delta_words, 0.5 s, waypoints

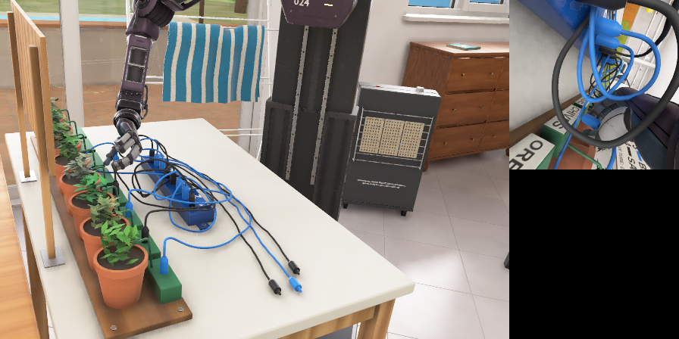R -287 469 1038, -49 44 -75, 84 0 -54, 17, tips 13 28 105, 18 57 106, 3 58 105, -8 33 56, -18 32 50. Base. Camera 536, 4 40 92, 100 -9 0

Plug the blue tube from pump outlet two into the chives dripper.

R right 39 down 8 away 14 tipaway 13 cw 1 tipright 8t500501500m500500500r500500500l500500500 B500500500
